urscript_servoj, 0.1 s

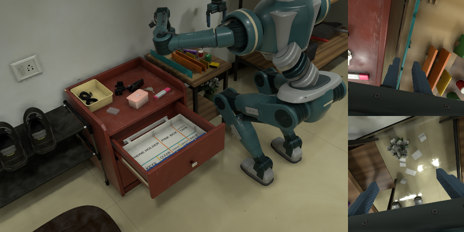R joints 92 16 -98 53 -84 85 -143, 604 -130 598, -1 0 -100, -1 -100 0, 110. L joints 76 50 -76 86 81 -93 41, 516 296 586, 0 0 -100, 9 -100 0, 24. Torso joints 50. Base. Camera -805 1071 1386, 66 -40 -64, -56 -83 -7
servoj([1.5971, 0.2710, -1.7090, 0.9211, -1.4708, 1.4888, -2.4923]) # right
rq_move(0) # right
servoj([1.3322, 0.8678, -1.3188, 1.5082, 1.4127, -1.6290, 0.7082]) # left
rq_move(199) # left
set_torso([0.050])
set_base([0.000, 0.000, 0.0000])

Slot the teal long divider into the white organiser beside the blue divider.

servoj([1.2858, 0.8708, -1.3283, 1.5018, 1.3869, -1.5801, 0.7083]) # left
set_base([0.000, 0.000, -0.0005])
